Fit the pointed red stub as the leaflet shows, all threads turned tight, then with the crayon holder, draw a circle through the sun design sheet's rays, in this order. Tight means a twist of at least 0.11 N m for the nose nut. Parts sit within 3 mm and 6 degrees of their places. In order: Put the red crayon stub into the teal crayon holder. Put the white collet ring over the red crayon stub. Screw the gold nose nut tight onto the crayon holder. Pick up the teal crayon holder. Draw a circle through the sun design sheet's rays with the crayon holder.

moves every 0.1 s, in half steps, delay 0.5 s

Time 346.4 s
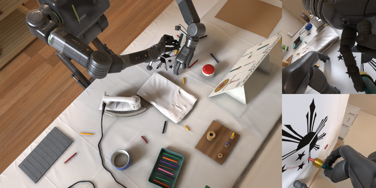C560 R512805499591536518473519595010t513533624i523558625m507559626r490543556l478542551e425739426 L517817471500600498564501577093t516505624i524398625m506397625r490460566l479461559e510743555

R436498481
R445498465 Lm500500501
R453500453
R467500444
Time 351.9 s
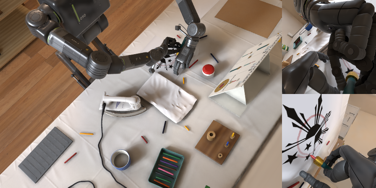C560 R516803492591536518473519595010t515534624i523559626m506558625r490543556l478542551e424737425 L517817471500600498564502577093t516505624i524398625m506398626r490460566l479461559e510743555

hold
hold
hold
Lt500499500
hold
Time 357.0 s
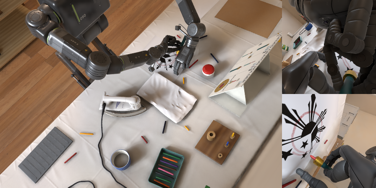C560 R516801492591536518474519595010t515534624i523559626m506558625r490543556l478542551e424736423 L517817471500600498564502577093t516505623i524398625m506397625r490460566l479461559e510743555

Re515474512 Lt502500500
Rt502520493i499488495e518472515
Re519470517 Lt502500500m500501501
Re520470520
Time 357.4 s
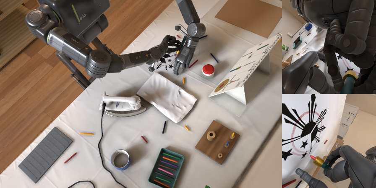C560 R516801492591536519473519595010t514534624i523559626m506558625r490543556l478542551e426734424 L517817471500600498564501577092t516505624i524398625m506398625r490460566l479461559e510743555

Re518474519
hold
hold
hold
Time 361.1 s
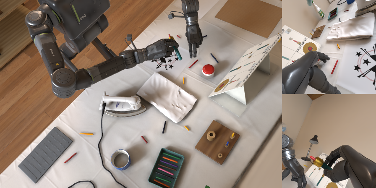C560 R507755454574556536564424487010t515533624i524558625m507558625r490543556l478542551e395724396 L530800486500600499490501599096t515509624i524398625m506398625r490460566l479461559e509728582

R534528483556520501500
R544542482557520498500
R551554483556518495500
R557564488557518492500
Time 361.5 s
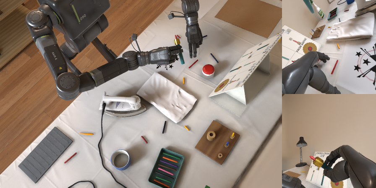C560 R512755449578543544562440450010t515533624i524558625m507558625r490543556l478542551e395734398 L530800486500600499490501599096t515509624i524398625m506398625r490460566l479461559e509728582

R559570491555518493500e541574583
R554564495549516495500e542554580
R544550497541512496500e536538570
R527536499528508496500e527524552
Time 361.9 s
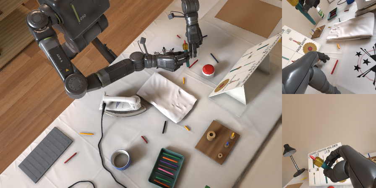C560 R521762446584527547554466423010t515533624i524558625m507558625r490543556l478542551e399746405 L530800486500600499490501599096t515509624i524398625m506398625r490460566l479461559e509728582

R512516498e514510527
R502502499504502499500
R497496499
hold
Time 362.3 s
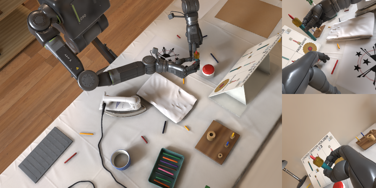C560 R533775445590507544544495410010t515533624i524558625m507558625r490543556l478542551e406760420 L530800486500600499490501599096t515509624i524398625m506398625r490460566l479461559e509728582

hold
hold
hold
L498498501
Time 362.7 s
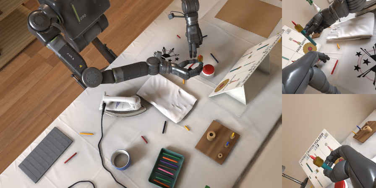C560 R536778444591502542542503409010t515533624i524558625m507558625r490543556l478542551e409764427 L530800486500600499490501599096t515509624i524398625m506398625r490460566l479461559e509728582

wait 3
B503497500
B509491500
B517483500
B525474500
B533467500
B539461500
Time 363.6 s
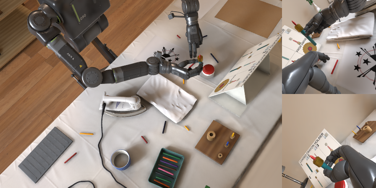C560 R536778444591502542542503409010t515533624i524558625m507558625r490543556l478542551e409764427 L530800486500600499490501599096t515509624i524398625m506398625r490460566l479461559e509728582

B543457500
B545453500
B547452500
B547452500
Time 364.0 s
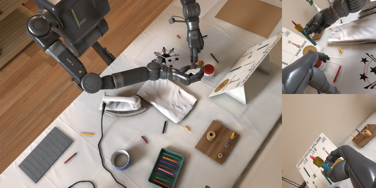C560 R536778433591502542542503409010t515533624i524558625m507558625r490543556l478542551e409764418 L531800475500600499490501599096t515509624i524398625m506398625r490460566l479461559e510728572

B546454500
B543457500
B538462499
B532468499
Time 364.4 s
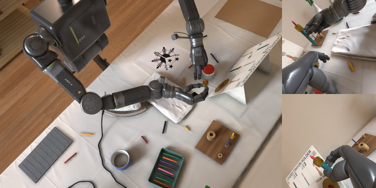C560 R538778406591502542542503409010t515533624i524558625m507558625r490543556l478542551e411764393 L533800448500600499490501599096t515509624i524398625m506398625r490460566l479461559e511728547

B525475500
B517482501
B508491500
hold
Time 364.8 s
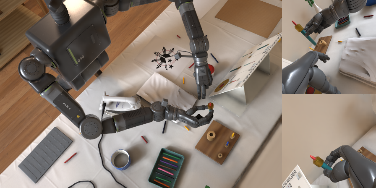C560 R540778379591502542542503409010t515533624i524558625m507558625r490543556l478542551e413764365 L535800421500600499490501599096t515509624i524398625m506398625r490460566l479461559e513728520

hold
hold
hold
hold
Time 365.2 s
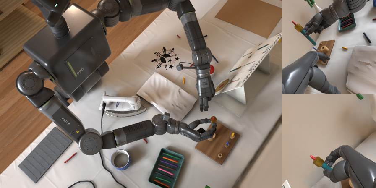C560 R541778365591502542542503409010t515533624i524558625m507558625r490543556l478542551e414764350 L535800407500600499490501599096t515509624i524398625m506398625r490460566l479461559e514728505

hold
hold
hold
R498514501
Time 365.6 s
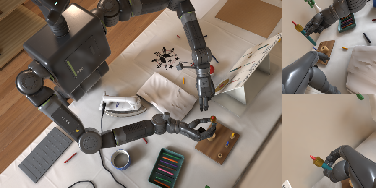C560 R541778366591502542542503409010t515533624i524558625m507558625r490543556l478542551e414764349 L535800408500600499490501599096t515509624i524398625m506398625r490460566l479461559e514728504

R497532499
R497544497500500500500 L497498499
R497540497
R496534499
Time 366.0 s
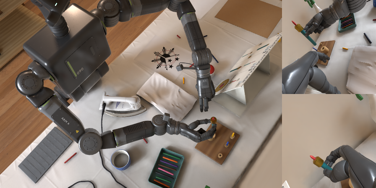C560 R541778365591502542541503409010t515533624i524558625m507558625r490543556l478542551e414764349 L535800407500600499490501599096t515509624i524398625m506398625r490460566l479461559e514728503

R496528501
hold
R497504499
hold
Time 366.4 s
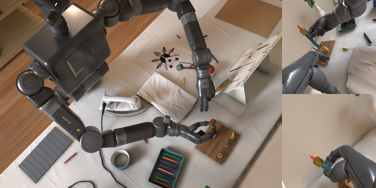C560 R541785365591502542542503409010t515533624i524558625m507558625r490543556l478542551e414766351 L535800407500600499490501599096t515509624i524398625m506398625r490460566l479461559e514728503

hold
hold
R497496499496500506500
R497498499490500514500
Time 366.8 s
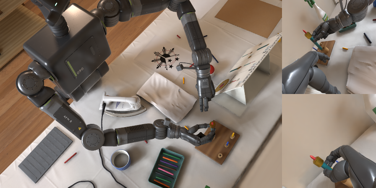C560 R541790365591502542542503409010t515533624i524558625m507558625r490543556l478542551e415767354 L535800407500600499490501599096t515509624i524398625m506398625r490460566l479461559e514728503

R497498497490500519500
R497500499492500514500
R497502499
R498504501499498503500
R498506501
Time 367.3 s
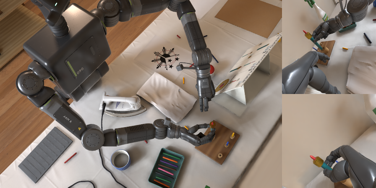C560 R541790365591505541541502409010t515533624i524558625m507558625r490543556l478542551e415767354 L535800407500600499490501599096t515509624i524398625m506398625r490460566l479461559e514728503

R498506501500500500500
R496510501t504523492m499492497
R497510499
R497510499
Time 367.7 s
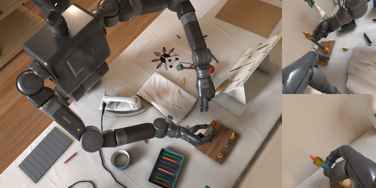C560 R541791365590514541541501409010t515533624i524558625m507558625r490543556l478542551e414766352 L535800407500600499490501599096t515509624i524398625m506398625r490460566l479461559e514728503

R497508499
R496510499
R498508501
R498508501
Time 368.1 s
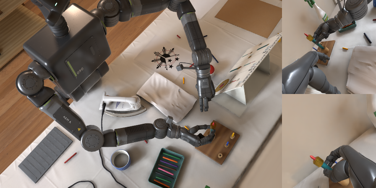C560 R541793365590514541542501409010t515534624i524558625m506558626r490543556l478542551e414766353 L535800407500600499490501599096t515509624i524398625m506398625r490460566l479461559e514728503

R498510501
R496510501
R496510501e508496504
R497510499e507494502
